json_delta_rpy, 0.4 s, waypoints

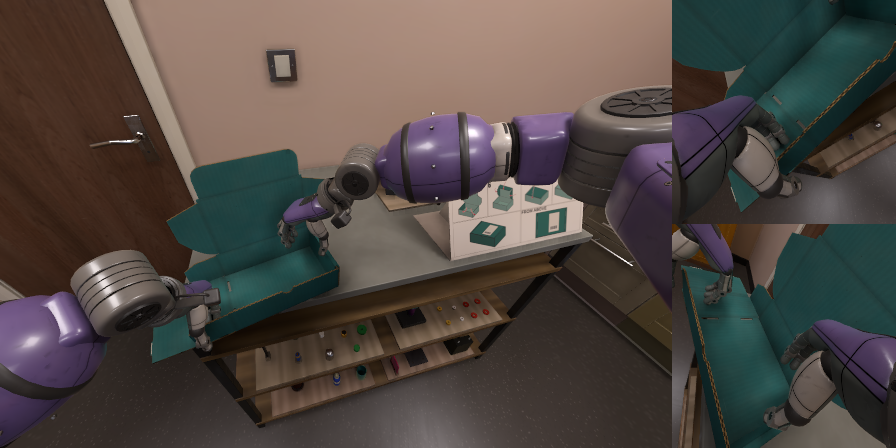R 556 -50 931, 3 0 -100, 57 82 2, 62, tips 15 8 124, 21 85 125, 4 86 125, -13 86 122. L 448 148 869, -21 -1 -98, -98 -1 21, 46, tips 15 -16 124, 21 -78 125, 4 -77 125, -12 -78 122. Base. Head -14 40. Camera 172 -21 1312, 74 -19 -64, -25 -97 0

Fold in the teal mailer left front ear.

{"right": {"position": {"x": -3.6, "y": 8.2, "z": -41.1}, "rotation": {"roll": 0.1, "pitch": 1.1, "yaw": -9.7}, "thumb": {"thumb_x": 0.1, "thumb_y": 0.3, "thumb_z": 0.4}, "index": {"index_x": 0.0, "index_y": -0.2, "index_z": 0.0}, "middle": {"middle_x": 0.0, "middle_y": 0.1, "middle_z": 0.0}, "ring": {"ring_x": -0.4, "ring_y": -0.2, "ring_z": -0.1}}, "left": {"position": {"x": 0.0, "y": -0.1, "z": 0.0}, "thumb": {"thumb_x": 0.1, "thumb_y": 0.1, "thumb_z": 0.0}, "index": {"index_x": 0.0, "index_y": 0.4, "index_z": 0.0}, "middle": {"middle_x": 0.1, "middle_y": -0.1, "middle_z": -0.1}, "ring": {"ring_x": 0.0, "ring_y": -0.2, "ring_z": 0.0}}, "base": {"forward": 0.0, "left": -0.1, "turn_left": 0.0}}
